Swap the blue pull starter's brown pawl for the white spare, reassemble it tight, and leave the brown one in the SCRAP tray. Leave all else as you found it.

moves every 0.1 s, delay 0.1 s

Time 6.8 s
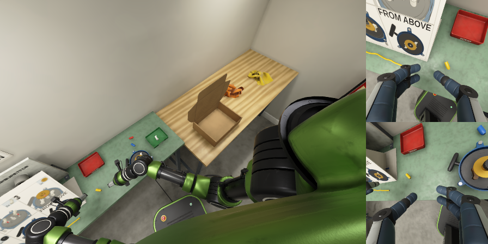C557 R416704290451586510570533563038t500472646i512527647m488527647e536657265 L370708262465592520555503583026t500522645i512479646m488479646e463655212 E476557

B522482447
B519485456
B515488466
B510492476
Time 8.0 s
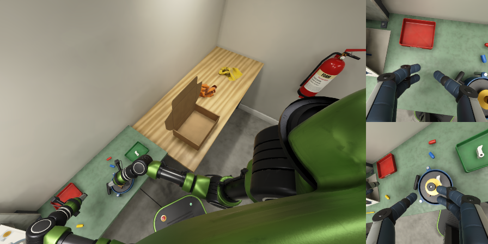C557 R416704291451586510570532563038t500472646i512527647m488527647e537657267 L370708262465591520555503583026t500522645i512479646m488479646e463655215 E476557

hold
hold
E502500
E517501
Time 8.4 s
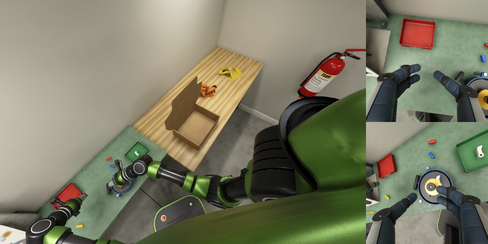C557 R416704291451586510570532563038t500472646i512527647m488527647e537657267 L370708262465591520556503583026t500522645i512479646m488479646e463655215 E476557

E544503
E579506
E610508
E631510
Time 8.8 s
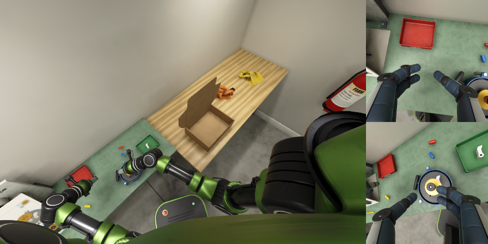C558 R430703307454586520582532548038t500472646i512527647m488527647e544657258 L379708288470591527571503570026t500522645i512479646m488479646e461655223 E488558

E639511
E633510
E614509
E582506
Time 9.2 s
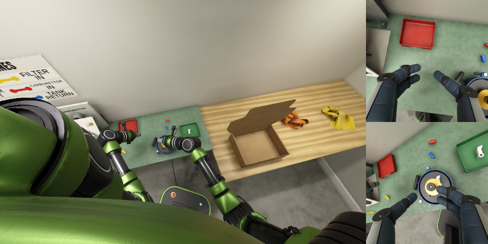C561 R483703333472586542594532495038t500472646i512527647m488527647e552656230 L430707345489591539598503520026t500522645i512479646m488479646e463654246 E521561

hold
hold
hold
hold
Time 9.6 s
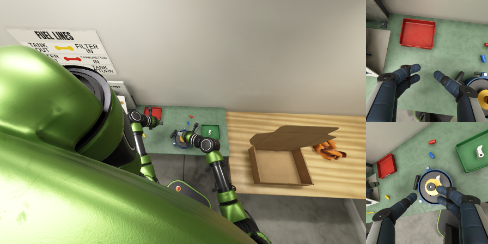C562 R505702334482586547591532475038t500472646i512527647m488527647e550655219 L456707358498591540600503498026t500522645i512479646m488479646e467654254 E533561

hold
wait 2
R498502505491510501500
R496504510482519503500
R494506514475528503500
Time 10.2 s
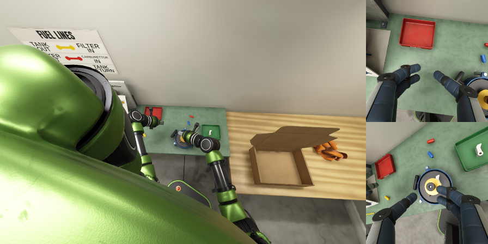C562 R505703335484588544590532469038t500472646i512527647m488527647e550655220 L456707358498591540600503498026t500522645i512479646m488479646e467654254 E533561

R495507513473531502500
R495508511473533499500
R496510509475533497500
R497515506478531496500
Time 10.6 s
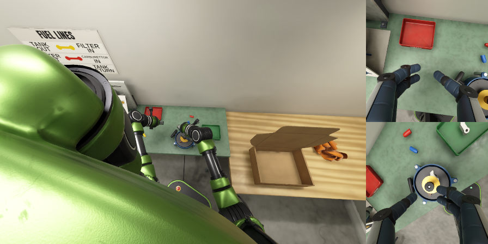C562 R504706339493598519572518433038t500472646i512527647m488527647e546653231 L456707358498591540600503498026t500522645i512479646m488479646e467654254 E533561

R498518504482526496500
R499514501488517497500
R499507500494509498500
R500502499
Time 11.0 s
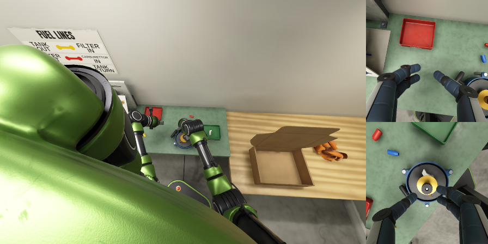C562 R503711340499600501552501415038t500472646i512527647m488527647e541650242 L456707358498591540600503498026t500522645i512479646m488479646e467654253 E533561

hold
hold
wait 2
R500508498
R501517498
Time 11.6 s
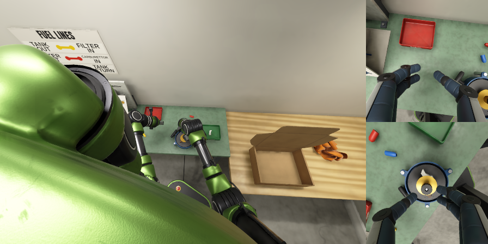C562 R503712340500600500551500414038t500472646i512527647m488527647e541649243 L456707358498591540600503498026t500522645i512479646m488479646e467654254 E533561

R501522498
R501522498
R501515499
hold
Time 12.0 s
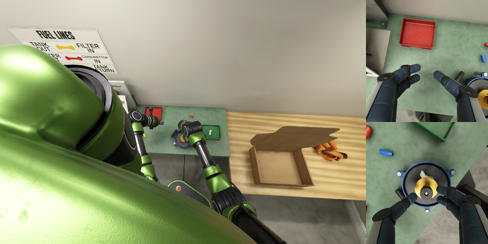C562 R503718340500600500551500414038t500472646i512527647m488527647e541649244 L456707358498591540600503498026t500522645i512479646m488479646e467654254 E533561

hold
hold
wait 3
Rt500506500i500495500m500495500
hold
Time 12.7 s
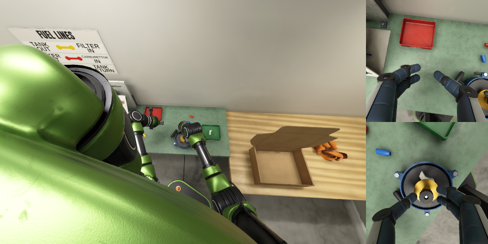C562 R504720340500600500551500414038t500472646i512527647m488527647e540649244 L456707358498591540600503498026t500522645i512479646m488479646e467654254 E533561

Rt500506500i500495500m500495500
Rt500506500i500495500m500495500
Rt500501500i500495500m500495500
R500499498i500495500m500495500
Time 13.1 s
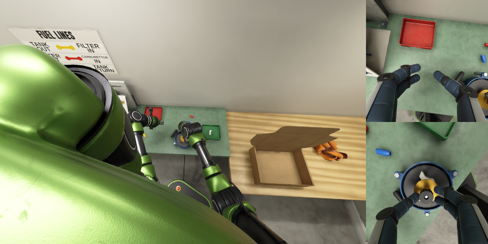C562 R504720340500600500551500414027t500477646i512521647m488521647e540649244 L456707358498591540600503498026t500522645i512479646m488479646e467654254 E533561

Rt500500499i500495500m500495500
Ri500495500m500495500
Ri500498500m500495500
Ri500500499m500497500
Rt500511496i500492497m500493497
Rt500520492i500486494m500487494
Ri500485495
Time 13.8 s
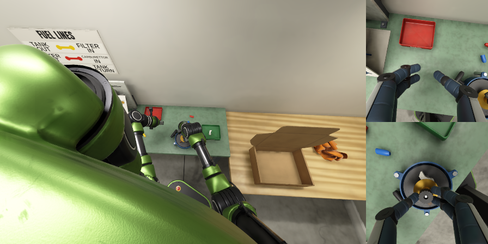C562 R503720340500600500551500414021t500477645i512516646m488514647e540649244 L456707358498591540600503498026t500522645i512479646m488479646e467654254 E533561

hold
R500498499500490500500t500517494i500486495
R501498499500472500500
R501498499500455500500
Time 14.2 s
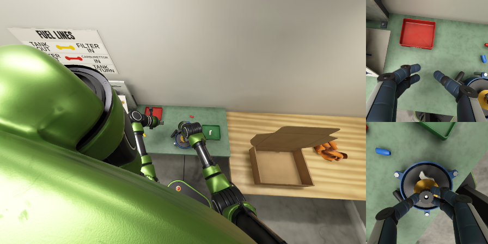C562 R503720340500600500553500415018t500479645i512515646m488513646e540649244 L456707358498591540600503498026t500522645i512479646m488479646e467654253 E533561

R501498499501444501500t500518493i500485494m500488495
R500498499501438501500t500521492i500484493m500486494
R500498499500436501500t500523490i500482492m500484493
R500498499500435501500t500524489i500481491m500483492
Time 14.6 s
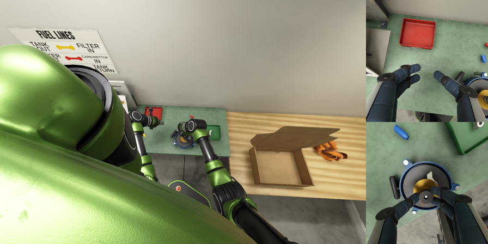C562 R504720340502600500593499463017t500479645i512515646m488513646e541645253 L456707358498591540600503498026t500522645i512479646m488479646e467654253 E533561

R499498499500436501500
R499498499499436501500
R499498499499436501500
R499497499499445501500
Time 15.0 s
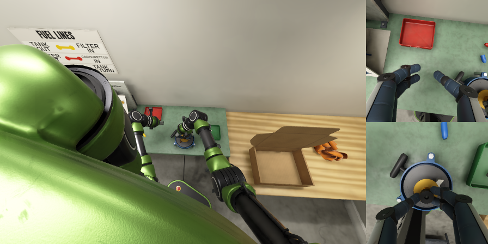C562 R504720340501600501597498525017t500480644i512515646m488513646e539639263 L456707358498591540600503498026t500522645i512479646m488479646e467654253 E533561

R499497498499464501500
hold
hold
hold
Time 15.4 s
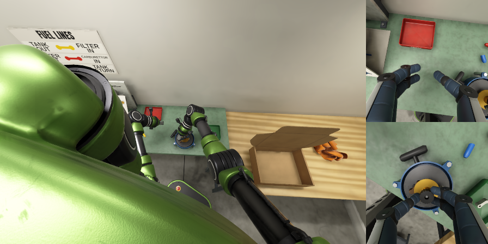C562 R504720339500600501574500567017t500480644i512515646m488513646e536629274 L456707358498592540600503498026t500522645i512479646m488479646e467654253 E533561

hold
R500499498
Rt500522491i500479491m500482492
hold
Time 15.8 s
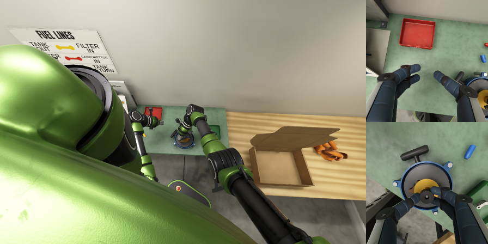C562 R504720340500600501573500568017t500480644i512515646m488513646e536628275 L456707357498591540600503498026t500522645i512479646m488479646e467654253 E533561

hold
R499498498t500520492i500481492m500484493
R500498500500502500500t500509497i500491497m500493497
R507497505500504500500t500499500i500501500m500501500
R515497510500507500500t500498500i500502500m500502500
R521497508500507500500t500498500i500503500m500503500
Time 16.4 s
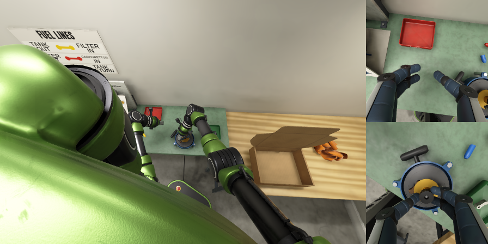C562 R504720340500600500574500567019t500478645i512515646m488514646e536628275 L456707358498591540600503498026t500522645i512479646m488479646e467654253 E533561

R524498502500507500500t500501499i500505500m500505500
R526498499500507499500t500499498i500512500m500514500
R527499501501508499500t500493498i500520500m500521500
R524498507501509499500t500492499i500518501m500519501
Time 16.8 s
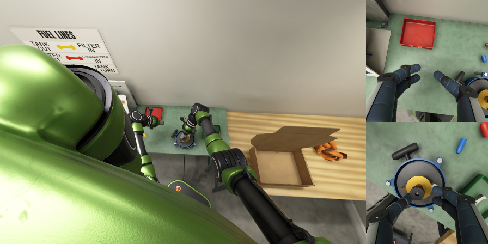C562 R511719341499600499579501562040t500463646i512521646m488519646e541630274 L457707358498591540600503498026t500522645i512479646m488479646e468654254 E533561

R518498512501509500500t500494499i500512500
R511498515500509500500t500498500m500506500
R504498518501510500500
R496497519501512499500t500504501
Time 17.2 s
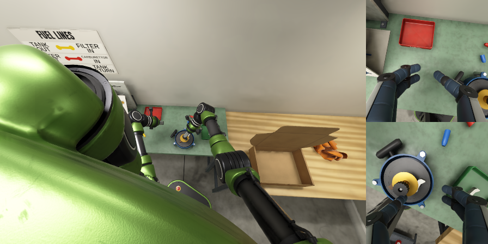C562 R516720343500600499583501555070t500451645i512538647m488538647e542630275 L456707358498591540600503498026t500522645i512479646m488479646e467654254 E533561

R488497519502514499500
R480497518502513500500t500503500
R474498514502512500500t500497500
R475502497500510499500t500491501
